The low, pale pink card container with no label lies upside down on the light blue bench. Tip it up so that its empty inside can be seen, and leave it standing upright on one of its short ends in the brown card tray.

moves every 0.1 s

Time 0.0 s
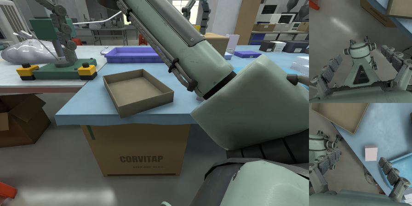C535 R535516380500600500569500572116e483487321 L450519296500600500569500572116e401483231

hold
R506506499502499502500e502493496
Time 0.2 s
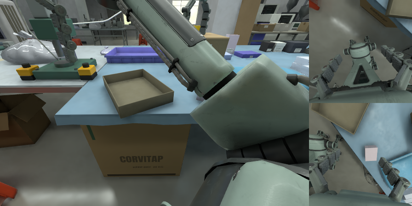C535 R536517380500600500569500572116e483487321 L450519296500600500569500572116e401483231

R516514498505498506500e509480491
R527522497507497510500e519471490
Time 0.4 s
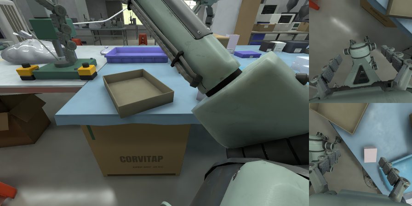C535 R540521380494600504568501574116e485483319 L450519296500600500569500572116e401483231

R536528496509496512500e527474498
R541532495510495513500e534480507
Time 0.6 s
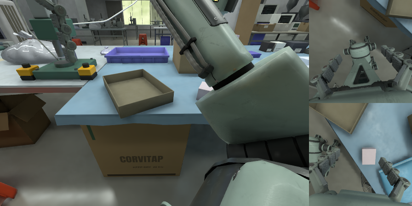C535 R549527379483598511565503576116e491477319 L450519296500600500569500572116e401483231

R543532494510495513500
R543531493509496513500
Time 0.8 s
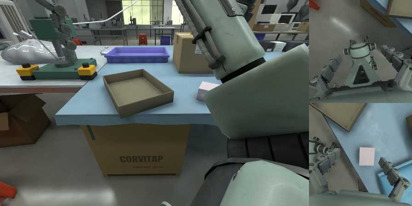C535 R558534377472595517561504579116e500473321 L450519296500600500569500572116e401483231

R543531493509496512500
R542532494510495513500
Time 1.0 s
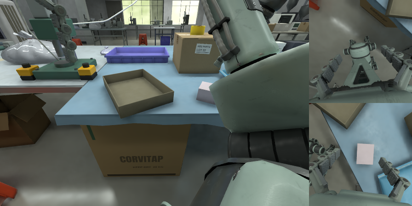C535 R568541376463590522558504581116e512471325 L450519296500600500569500572116e401483231

R540533495511495514500
R536532497511496514500
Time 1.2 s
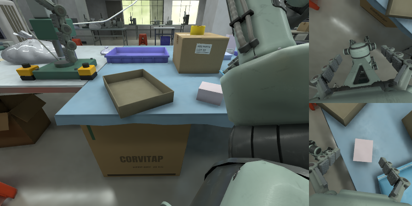C535 R576549375451583528555504584116e527470328 L450519296500600500569500572116e401483231

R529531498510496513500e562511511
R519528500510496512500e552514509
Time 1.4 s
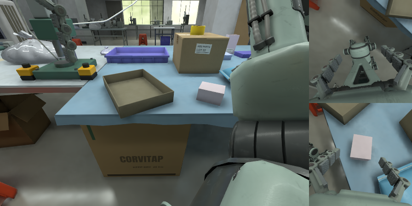C535 R582555375442575532551503586116e542472330 L450519296500600500569500572116e401483231

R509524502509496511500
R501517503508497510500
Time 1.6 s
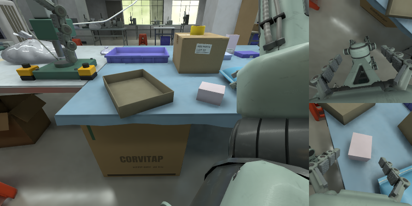C535 R583560375435567535548501588116e551475332 L450519296500600500569500572116e401484231

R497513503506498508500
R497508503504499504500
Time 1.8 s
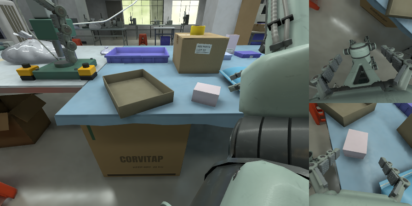C535 R582563376431562537547500588116e557477332 L450519296500600500569500572116e401484231

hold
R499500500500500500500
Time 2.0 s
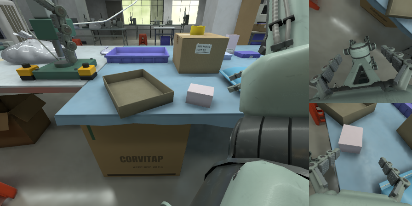C535 R582563376430562537547500588116e558477332 L450519296500600500569500572116e401484231

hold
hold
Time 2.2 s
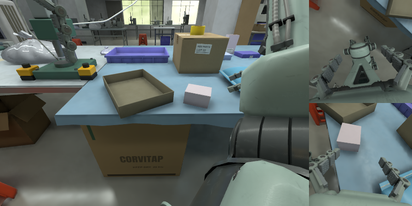C535 R582563376430562537547500588116e558477332 L450519296500600500569500572116e401483231

hold
R489506494500498500500 L492500499500498500500e499495492
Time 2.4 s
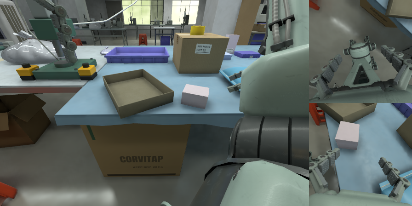C535 R582563376430562537547500589116e558477332 L450519296500600500569500572116e401483231

R477512489500495500500 L482500498500495500500e497492484
R471516490499494500500 L471500495500492500500e491496480
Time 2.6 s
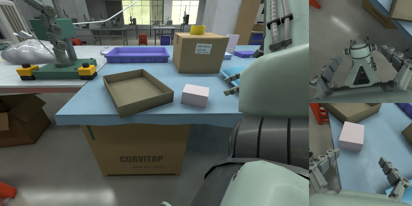C535 R576566373429562534543500590116e556477332 L445519295500600500566500576116e400481228

R470518495499494500500 L464500493500490500500e487501479
R473518500500496500500 L461500492500490500500e489497474
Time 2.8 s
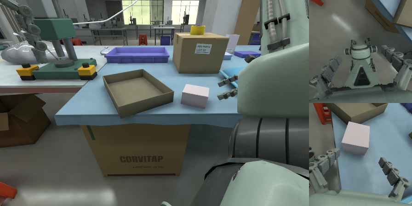C535 R571570373428562531540500592116e553477333 L439519294500600500561500579116e398482223

R477516504 L461500490500489500500e491495473
R481514505 L462499488500489500500e490500476
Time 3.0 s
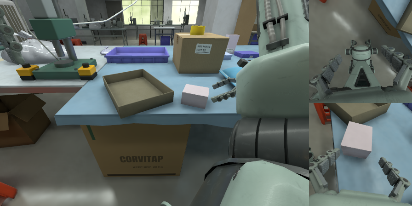C535 R564574374427561530538500592116e552477334 L428519291501600500552500585116e395481217

R484512505499500500488 L464500488500490500500e489504479
R488509505 L471500489500492501500
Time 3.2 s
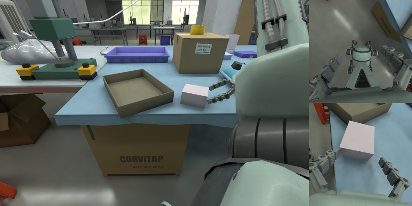C535 R561577375427562530538501592116e551478334 L421519289501600500546499589116e393482212

R491507504500500500500 L480500492500494501500
L489500496
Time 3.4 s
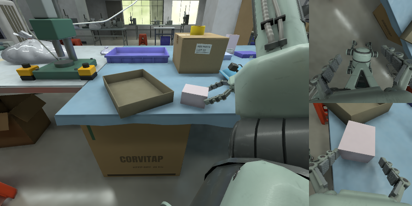C535 R559578376427562530538501592116e550478335 L417519287500600501543499590116e391483209

R499501500
hold
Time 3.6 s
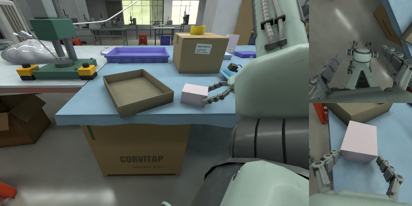C535 R559578376427562530538501592104e550478335 L416519287500600501543499590116e391483209

R500500500500500500460
R500500500500500500460
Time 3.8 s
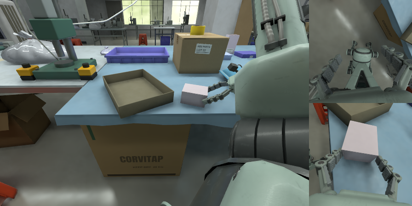C535 R559578376427562530538501592099e550478335 L416519287500600500543500590116e391483209

R500500500500500500460 L500500499
R500500500500500500460
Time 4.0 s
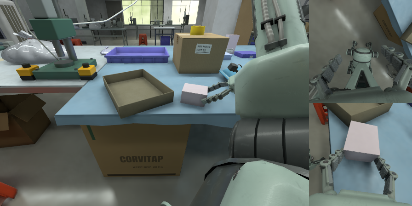C535 R559578376427562530538501592090e550478335 L416519287500600500543500590116e391483209

R500500500500500500490 L500500500500499500500
R500501500500500500490
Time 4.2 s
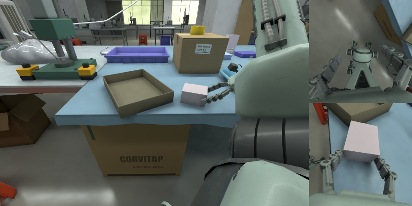C535 R559578376427562530538501592089e550478335 L416519287500600500542500591116e391483209

R500499500500500499490
R499489500497501497500
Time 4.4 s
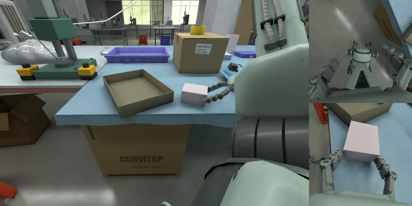C535 R559578376427562530538500592089e550478335 L416519287500600500542500591116e391483209

R498479500494503494500
R497477500493503492500
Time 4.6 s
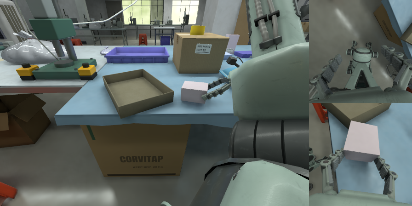C535 R559572376432568528541503591089e544475333 L416519287500600500542500591116e391483209

R497482500493503492500
R498490500496502495500
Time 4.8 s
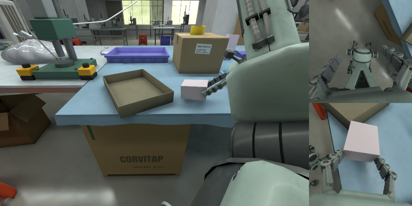C535 R558569376436572527543505590089e536473331 L416519287500600500542500591116e391483209

hold
R500500500
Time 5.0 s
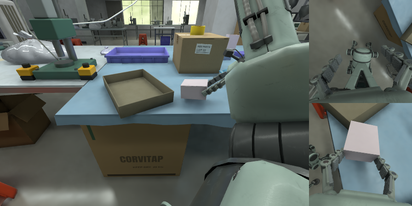C535 R558568375438574526544505590089e534472331 L416519287500600500542500591116e391483209

hold
R499497501499500500500
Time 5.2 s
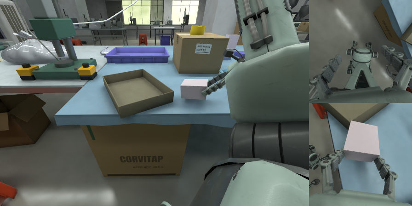C535 R558568375437573526544505590089e535472331 L416519287500600500542500591116e391483209

R495486506497502497500
R489473513494503493500
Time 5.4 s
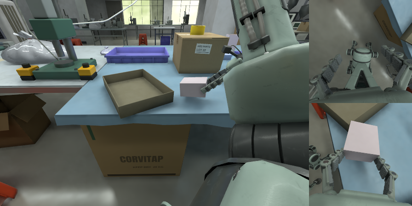C535 R556564377440576525546507589089e531471330 L416519287500600500542500591116e391483209

R481464517492504489500
R476463519490505487500
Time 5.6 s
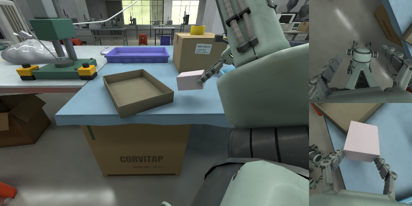C535 R553558380446581522548508587089e521470327 L416519287500600500542500591116e391483209

R470466518489506487500
R466471516489506487500
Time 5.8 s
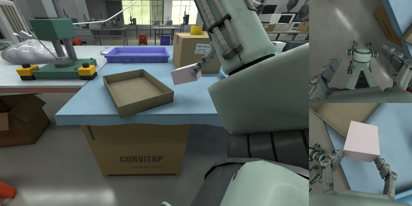C535 R545549385459590516554510583089e509472325 L416519287500600500542500591116e391483209

R462476512489506487500e456511486
R460480508489506487500
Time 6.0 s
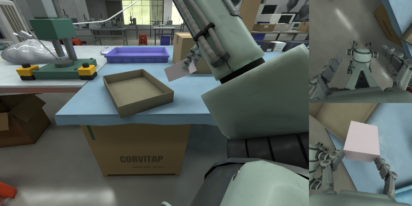C535 R539545387467594511558511581089e499474322 L416519287500600500542500591116e391483209

R458484504490506487500
R457488501489506487500
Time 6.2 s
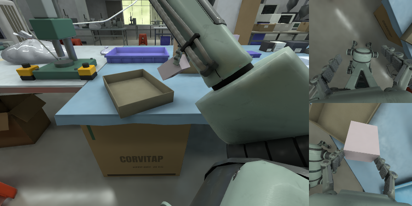C535 R527541388480598503564511576089e490478319 L416519287500600500542500591116e391483209

R455491498489506487500
R456494494489506488500
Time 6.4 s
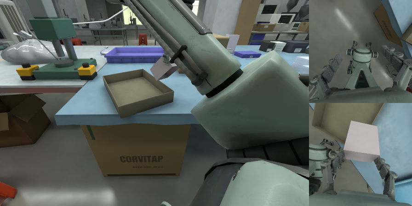C535 R517539387490599495569510572089e483483317 L416519287500600500542500591116e391483209

R457497491489506488500
R458500489489506487500e481517493
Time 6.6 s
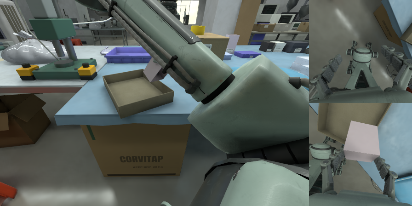C535 R510538385497599489572509569089e477488315 L416519287500600500542500591116e391483209

R460504488488506487500e488510493
R463506487489506487500e493505496
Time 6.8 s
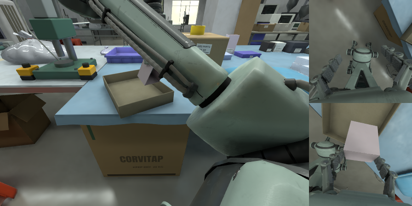C535 R499539382510597478577506564089e474490313 L416519287500600500542500591116e391483209

R468509486489506488500e496504498
R472512486489506488500e499504503
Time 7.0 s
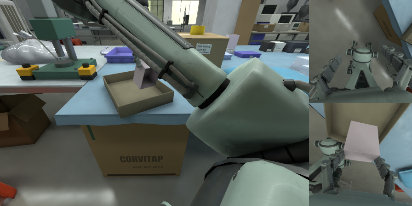C535 R494541380517595472579504561089e473491313 L416519287500600500542500591116e391483209

R477514488490506488500e500507508
R482515490491506489500e501509509
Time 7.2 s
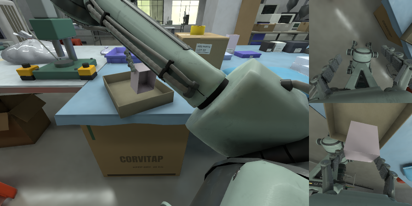C535 R489544377524590464582500557089e472493314 L416519287500600500542500591116e391483209

R487515492491505491500e502512511
R490516494492504492500e506507513
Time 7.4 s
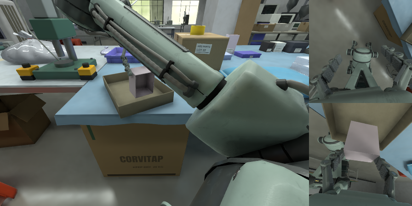C535 R486547375530585457584498554089e473496316 L416519287500600500542500591116e391483209

R492518495494504493500e508502511
R494518495496503495500e505503510
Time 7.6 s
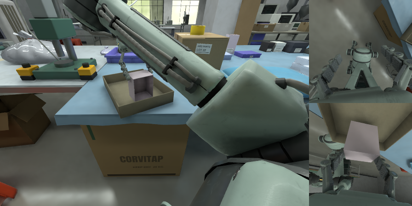C535 R483552373534580451586495551089e474496319 L416519287500600500542500591116e391483209

R496519497497501497500e502505505
R498518498
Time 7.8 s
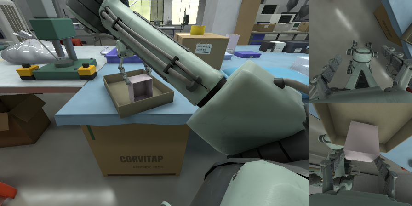C535 R483557373535579449586494551089e475498320 L416519287500600500542500591116e391483209

R499514499
R499510500
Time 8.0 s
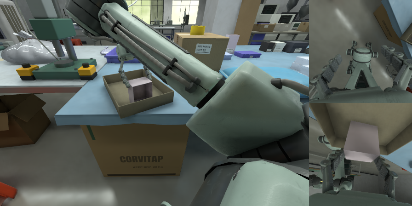C535 R483559373535579449586494551089e474499320 L416519287500600500542500591116e391483209

R500505500
hold
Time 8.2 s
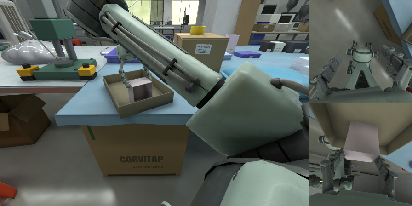C534 R483559373535579449586495551089e474499321 L416519287500600500542500591116e391483209

hold
hold
R500505500501501500527
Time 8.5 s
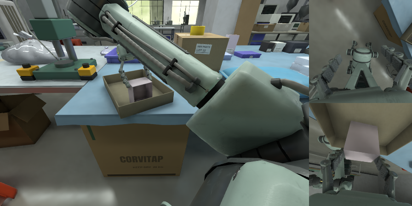C534 R483559373535579449586495551089e474499321 L416519287500600500542500591116e391483209

hold
hold
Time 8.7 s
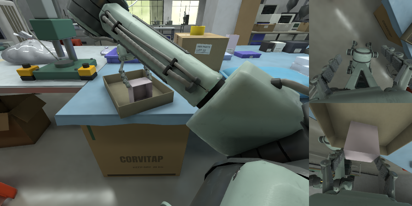C534 R483559373534579449586495550089e474499321 L416519287500600500542500591116e391483209

hold
hold
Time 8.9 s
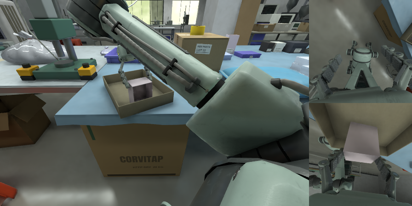C535 R483560373534579449586495550098e474499320 L416519287500600500542500591116e391483209

hold
hold
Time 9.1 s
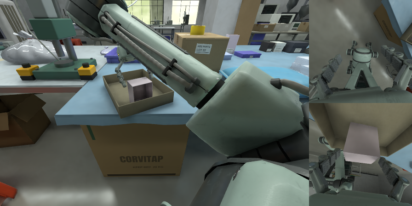C535 R483560373534579449587494550116e474499320 L416519287500600500542500591116e391483209

hold
R499498500
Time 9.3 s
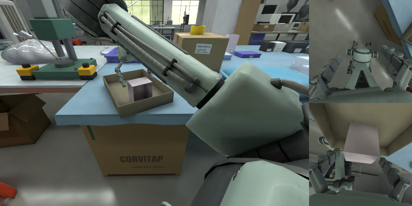C535 R483560373534579449587494550116e474499320 L416519287500600500542500591116e391483209

R499488501
R499478502502499501500
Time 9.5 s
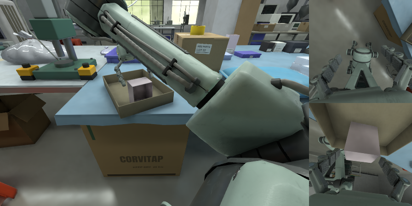C535 R482558373535579449586494550116e474499320 L416519287500600500542500591116e391483209

R499471502506500504500
R499468500510500507500
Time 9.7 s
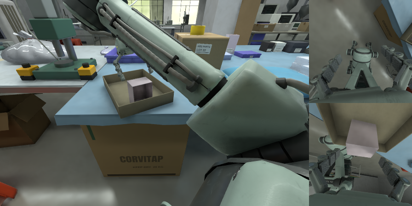C535 R482554373534581452586494550116e475495318 L416519287500600500542500591116e391483209

R500466500512500509500e504467475
R500467500513500509500e505468474
